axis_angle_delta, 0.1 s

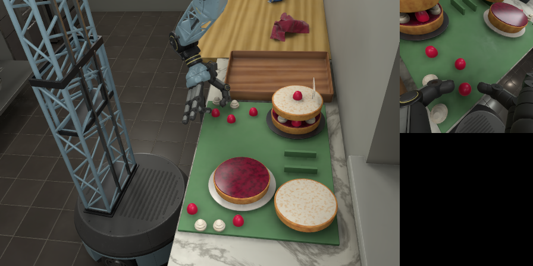R 476 -30 43, 50 -45 -74, -57 -82 11, 45, tips 0 -36 158, 30 124 157, 0 32 160, -30 122 160. Camera 791 -1130 955, -25 70 -67, 96 26 -8

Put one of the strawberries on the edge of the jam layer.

position: 0.0 0.0 -1.1; rotation: 0.01 1.00 0.02 0.6; thumb: 0.0 0.1 0.0; index: 0.0 0.0 -0.1; middle: 0.0 0.0 0.0; ring: 0.0 0.3 -0.3
